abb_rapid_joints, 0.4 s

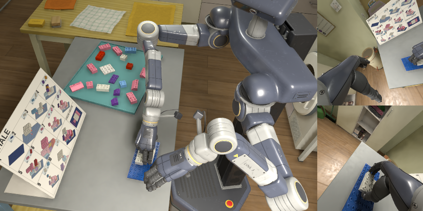R joints -2 89 -106 83 77 -38 23, 412 181 53, 0 0 -100, 34 94 0, 58, tips 16 10 124, 23 82 125, 6 82 125, -10 43 56, -22 41 51. L joints 90 81 -48 108 85 -96 13, 390 405 281, 0 0 -100, -100 0 0, 96, tips 15 12 123, 21 -106 124, 4 -106 125, -13 -107 122, -28 -104 102. Torso joints 547. Base. Camera 508 794 1034, -13 -66 -74, -99 13 5
T_ROB_R: MoveAbsJ [-1.5,88.6,-106.3,83.2,76.5,-38.3,22.7], vmax, fine, tool0;
T_ROB_R: g_MoveTo 57.8;
T_ROB_R: Set_thumb [16.0,9.6,124.2];
T_ROB_R: Set_index [23.5,82.3,125.3];
T_ROB_R: Set_middle [6.5,82.3,125.1];
T_ROB_R: Set_ring [-9.9,43.2,55.7];
T_ROB_R: Set_little [-21.9,41.4,50.9];
T_ROB_L: MoveAbsJ [89.5,81.4,-48.4,108.4,84.6,-96.4,13.1], vmax, fine, tool0;
T_ROB_L: g_MoveTo 96.0;
T_ROB_L: Set_thumb [15.1,12.0,123.1];
T_ROB_L: Set_index [21.1,-105.7,124.2];
T_ROB_L: Set_middle [4.0,-106.2,125.3];
T_ROB_L: Set_ring [-12.5,-106.9,121.5];
T_ROB_L: Set_little [-28.1,-104.4,102.2];
Set_torso [547.3];
Set_base [0.0,0.0,0.0];

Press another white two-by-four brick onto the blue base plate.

T_ROB_R: MoveAbsJ [-1.6,87.0,-106.9,81.6,76.5,-37.1,20.0], vmax, fine, tool0;
T_ROB_R: g_MoveTo 42.8;
T_ROB_R: Set_thumb [17.9,37.4,119.4];
T_ROB_R: Set_index [22.4,68.0,123.4];
T_ROB_R: Set_middle [5.9,69.0,122.5];
T_ROB_R: Set_ring [-10.2,42.6,55.9];
T_ROB_R: Set_little [-21.1,40.6,51.6];
